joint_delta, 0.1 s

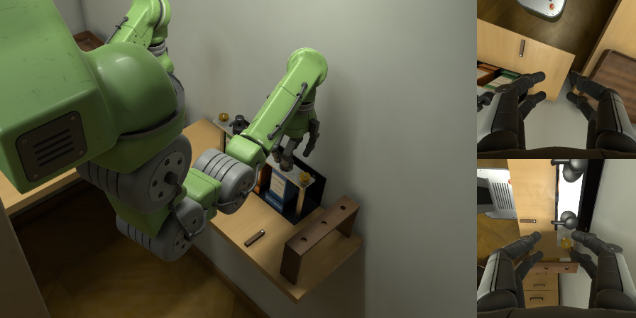R joints -12 13 46 54 122 146 131, 571 -90 225, 1 0 -100, 100 5 1, 47, tips 18 -31 147, 18 31 146, -18 31 147, -18 -31 146. L joints 13 -19 66 71 105 165 20, 454 281 228, 0 0 -100, -31 95 0, 36, tips 19 26 146, 18 -25 147, -18 -25 147, -18 25 146. Torso joints 847. Base. Camera -161 -617 1089, 51 49 -71, 73 -69 5

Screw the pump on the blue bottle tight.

R541368641512447565321500t500500500i500500500m500501500r500500500 L500501499501500499501501t500501500i500499501m500500500r500500501 B500500500
